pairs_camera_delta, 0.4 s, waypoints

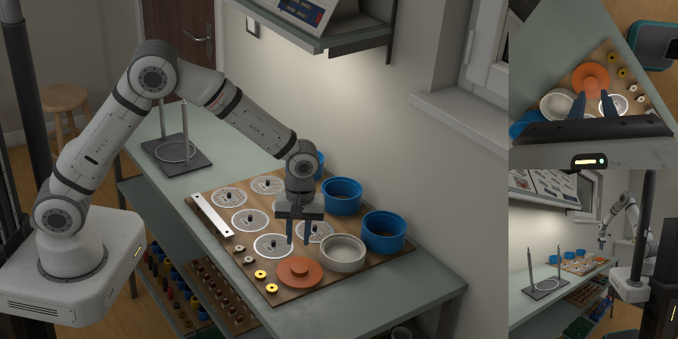R 104 164 1529, 0 84 54, -100 -5 6, 28. Base. Camera 1099, 0 -84 -54

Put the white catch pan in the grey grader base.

position x=+63 y=-18 z=+73 rotation rx=+0.2 ry=+0.3 rz=-0.1 | base forward=+0 left=+0 turn_left=+0.0
